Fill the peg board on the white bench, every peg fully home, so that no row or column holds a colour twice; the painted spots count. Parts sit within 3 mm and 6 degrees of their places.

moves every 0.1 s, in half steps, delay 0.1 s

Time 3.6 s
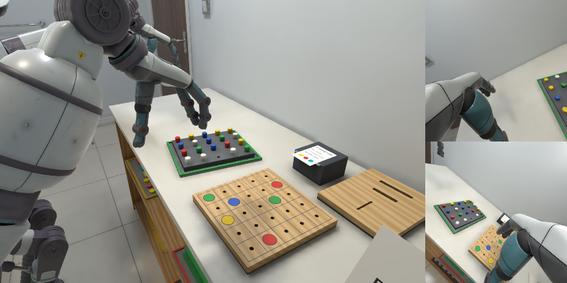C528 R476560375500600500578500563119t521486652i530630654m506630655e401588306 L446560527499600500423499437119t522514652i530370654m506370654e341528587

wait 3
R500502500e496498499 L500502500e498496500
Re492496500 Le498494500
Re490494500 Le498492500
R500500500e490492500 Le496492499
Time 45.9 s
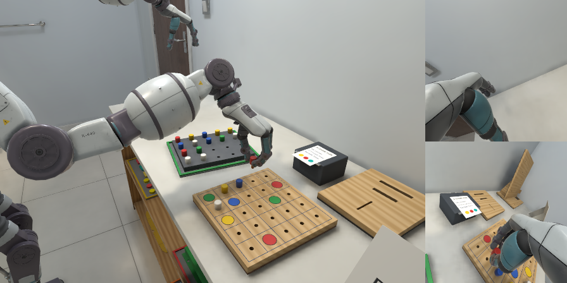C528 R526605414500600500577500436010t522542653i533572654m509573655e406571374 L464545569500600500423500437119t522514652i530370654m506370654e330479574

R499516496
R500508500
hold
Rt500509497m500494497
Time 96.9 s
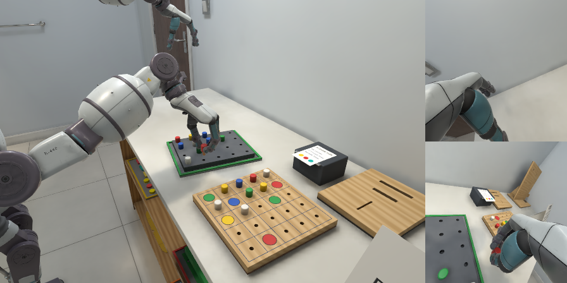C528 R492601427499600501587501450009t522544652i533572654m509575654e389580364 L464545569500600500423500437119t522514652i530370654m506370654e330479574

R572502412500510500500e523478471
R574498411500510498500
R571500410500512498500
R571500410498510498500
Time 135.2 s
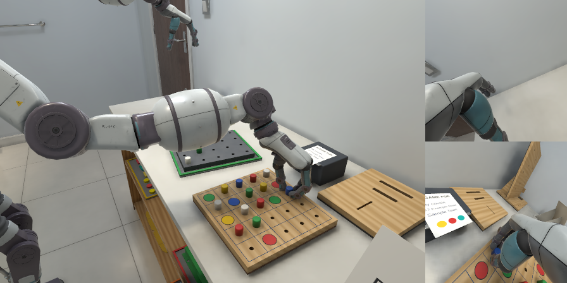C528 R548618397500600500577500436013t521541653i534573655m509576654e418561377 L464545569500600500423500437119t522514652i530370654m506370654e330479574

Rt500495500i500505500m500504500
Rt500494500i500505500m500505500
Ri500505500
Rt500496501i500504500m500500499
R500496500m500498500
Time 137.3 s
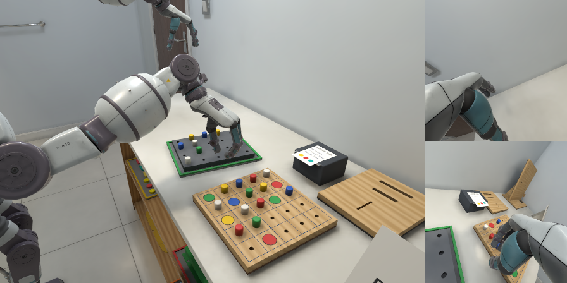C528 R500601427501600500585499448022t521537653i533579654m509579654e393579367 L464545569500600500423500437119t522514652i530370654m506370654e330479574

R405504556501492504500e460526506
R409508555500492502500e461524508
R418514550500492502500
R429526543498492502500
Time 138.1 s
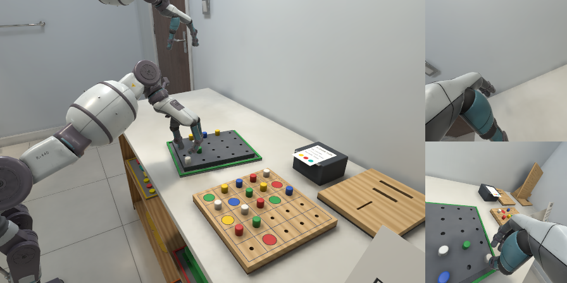C528 R474608442500600500589500455022t521537653i533579654m509579654e379586368 L464545569500600500423500437119t522514652i530370654m506370654e330479574

R500516500
R500510500
hold
hold
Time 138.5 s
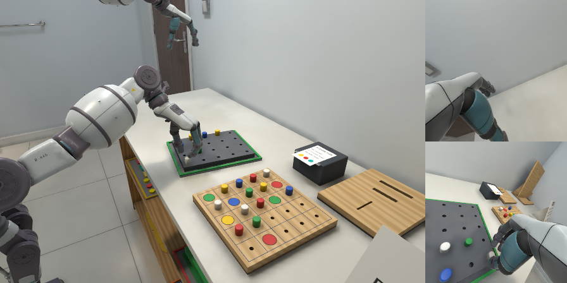C528 R474611442500600501589500455022t521537653i533579654m509579654e378587368 L464545569500600500423500437119t522514652i530370654m506370654e330479574

hold
R502518500
R504534499e495500495
R502540500
R502528502
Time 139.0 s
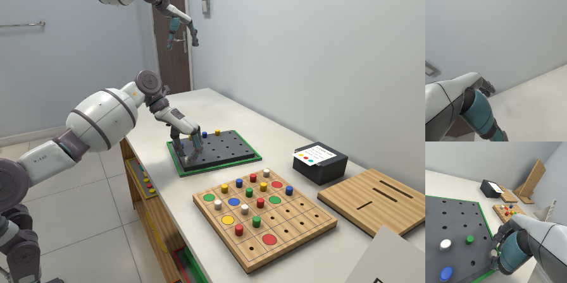C528 R474616442500600500589500455022t521537653i533579654m509579654e377587367 L464545569500600500423500437119t522514652i530370654m506370654e330479574

R500518500
R500508500
R500504500
hold
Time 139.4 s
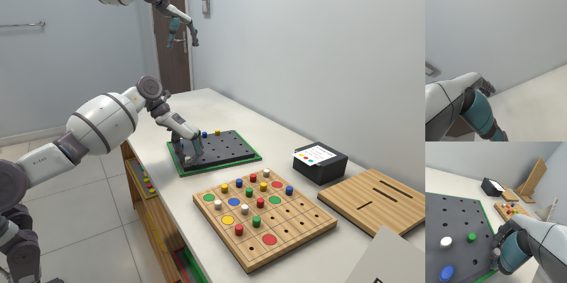C528 R474618442500600500589500455022t521537653i533579654m509579654e376587367 L464545569500600500423500437119t522514652i530370654m506370654e330479574

hold
R500500500
hold
Rt500504500i500498500m500497500
Rt500506500i500496500m500495500
hold
Rt500504500i500496500m500496500
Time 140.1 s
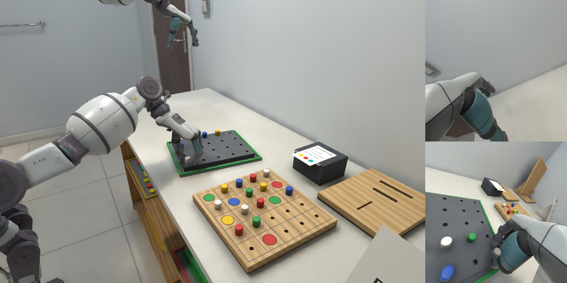C528 R474618442500600501589500455015t522541654i534576654m509576654e376587367 L464545569500600500423500437119t522514652i530370654m506370654e330479574

Rt500505498i500499499m500498499
Rt501514495i499495498m500495497
R500494500t502521492i499492497m500491495
R500484500t501518494m500491496
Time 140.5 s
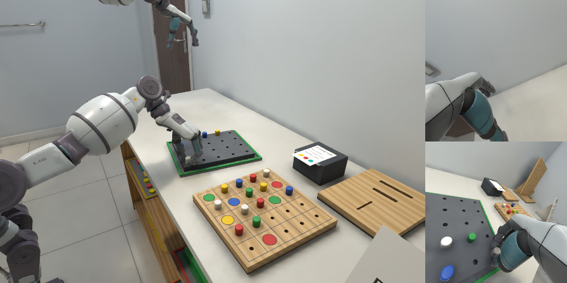C528 R474619442500600501589500455010t522544652i534574654m509575654e376587367 L464545569500600500423500437119t522514652i530370654m506370654e330479574

R500468500t501519493i498491497m499490496
R500456500
R507444493
R516438480500502500500t501516495i499493498m500491497e529486494
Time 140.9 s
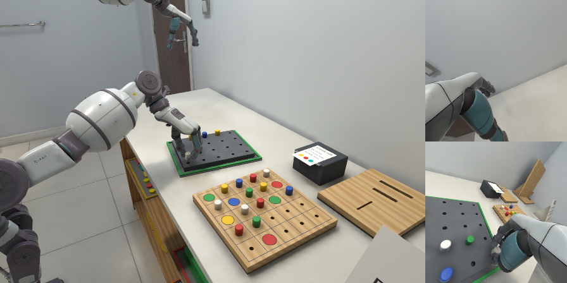C528 R474612442500600501589500455009t522545652i533574654m508574654e379587368 L464545569500600500423500437119t522514652i530370654m506370654e330479574

R534444458500504500500t501512496i499495498m500493497e536480484
R556460435498506502500t501513496i499494498e534478475
R569478420500508502500t500511496i499495498e531478471
R574490415500510500500i499495499e526478468
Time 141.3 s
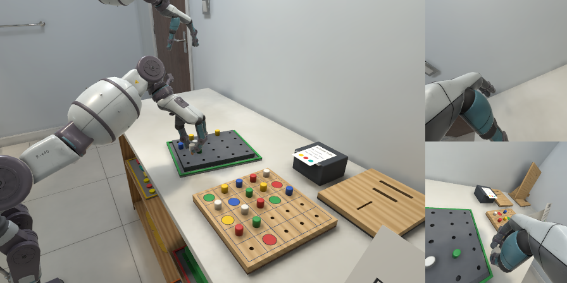C528 R482602432500600500588500452009t522545652i533574654m508574654e385582363 L464545569500600500423500437119t522514652i530370654m506370654e330479574

R574498413500508500500t500512496e522478467
R576498413500508498500t501516495i499493498m500492497e522476469
R574498413500508498500t501518494i499492497m500491496e523476471
R572502414500508498500e523478473
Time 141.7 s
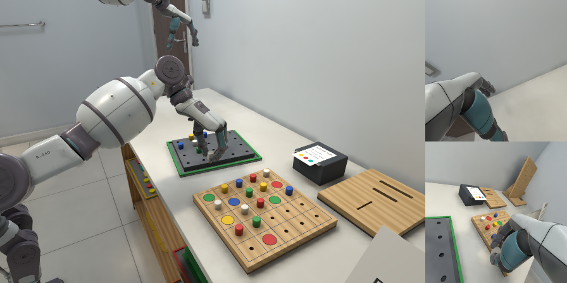C528 R498601415500600501585501447009t522545652i533574654m509574654e390578357 L464544569500600500423500437119t522514652i530370654m506370654e330479574

R574500413500508498500e526476476
R574500413500508500500e528474478
R574500413500508498500e531472481
R574502413500508498500e531472483
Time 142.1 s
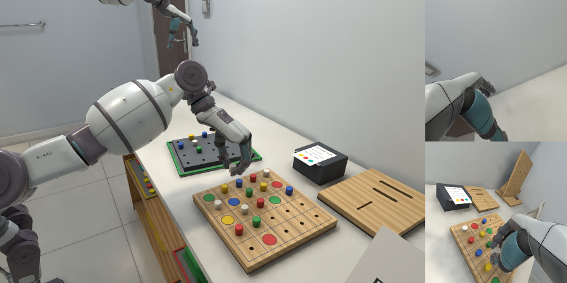C528 R513601397499600501582501443009t522545652i534574654m509574654e396572353 L464545569500600500423500437119t522514652i530370654m506370654e330479574

R572502416500510498500e530472488
R566504423500508498500t500516495e531472492
R556510435500508498500e525478495
R546516446
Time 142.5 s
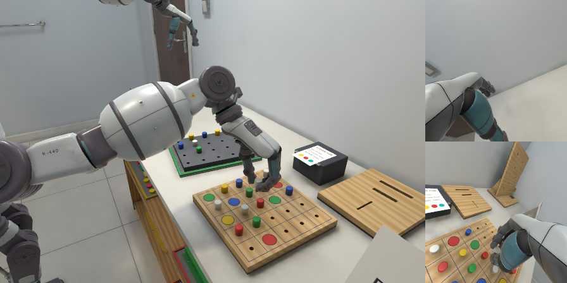C528 R527602381499600501578501438009t522545652i534573654m509574654e402567351 L464545569500600500423500437119t522514652i530370654m506370654e330479574

R531522463500504498500
R518522480
R507522493t500515495i499494498
R502516498498500498500
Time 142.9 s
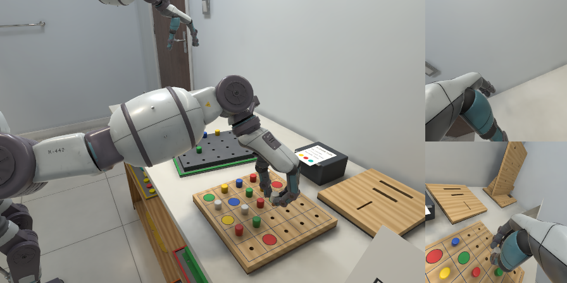C528 R533606374499600501577501436009t522545653i534573654m509574654e404566352 L464545569500600500423500437119t522514652i530370654m506370654e330479574

R500510500
Rm499492496
Rt500514495
hold
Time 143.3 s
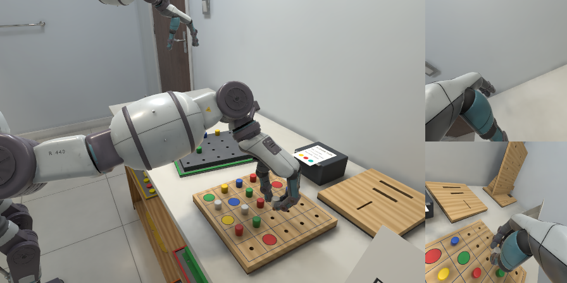C528 R533608374500600500577500436009t522545653i534573654m508574654e404566352 L464545569500600500423500437119t522514652i530370654m506370654e330479574

Rt500515495
R500502500
R498516500t501516495i498493498m500491496
R496532503
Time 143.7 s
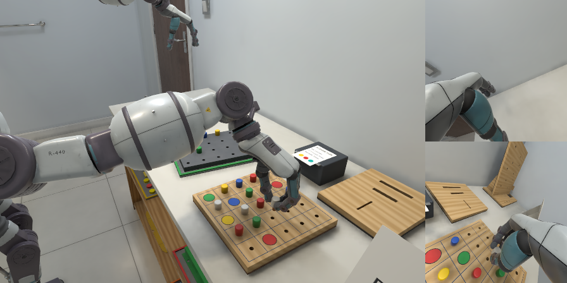C528 R533608374500600500577500436009t522545652i534573654m508574654e403566352 L464545569500600500423500437119t522514652i530370654m506370654e330479574

R496536503
R500528502
R502518500
R500514500t500514495i499494498
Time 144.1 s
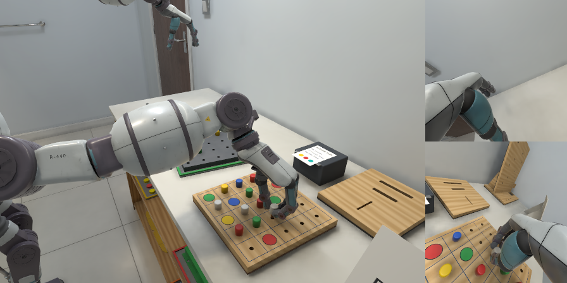C528 R532614374500600500577500436009t522545653i533574654m508574654e403568353 L464545569500600500423500437119t522514652i530370654m506370654e330479574

hold
Rm500492497
R500500500
hold
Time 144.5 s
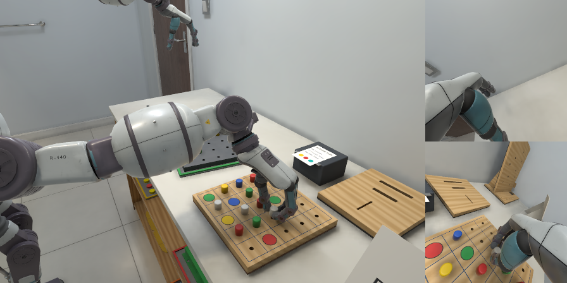C528 R532615374500600500577500436009t522545652i534574654m508575654e402568353 L464545569500600500423500437119t522514652i530370654m506370654e330479574

hold
R500514500
R500524500
R500522500
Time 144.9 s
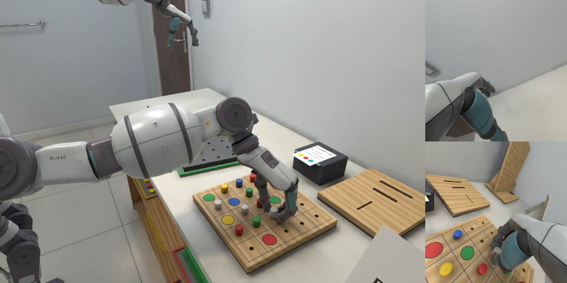C528 R532618374500600500577500436009t522545652i534574654m508575654e402568354 L464545569500600500423500437119t522514652i530370654m506370654e330479574

hold
hold
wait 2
Rt500507498i499497499m500496498
Rt500501500i500499500m500499500
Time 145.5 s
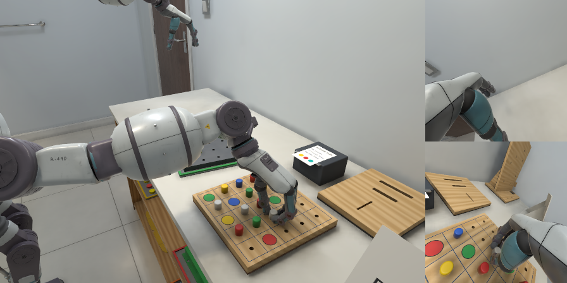C528 R532618374500600500577500436009t521544652i533573654m508574654e402568354 L464545569500600500423500437119t522514652i530370654m506370654e330479574

Rt500499500i500501500m500501500
Ri500501500
R500506500t500499500i500501500m500501500
Ri500501500m500501500
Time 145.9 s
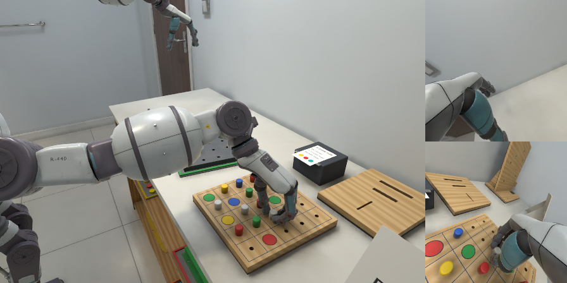C528 R532618374500600500577500436012t521543653i534575654m508576654e402568354 L464545569500600500423500437119t522514652i530370654m506370654e330479574

Rt500497500i500503500m500503500
Rt500496500i500503500m500503500
Ri500503500
Rt500496501m500502500
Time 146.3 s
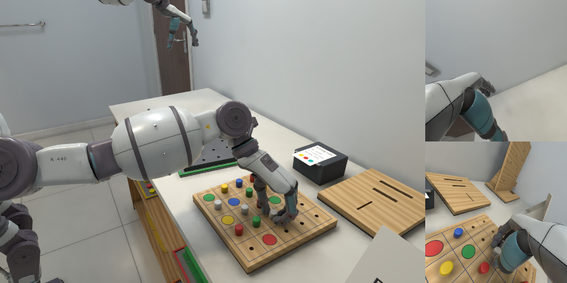C528 R532618374500600500577500436016t521542652i534577654m508578654e402568354 L464545569500600500423500437119t522514652i530370654m506370654e330479574

R500496500t500496501i500502500
R500482500
R498462502i500499500m500499500
R497444507
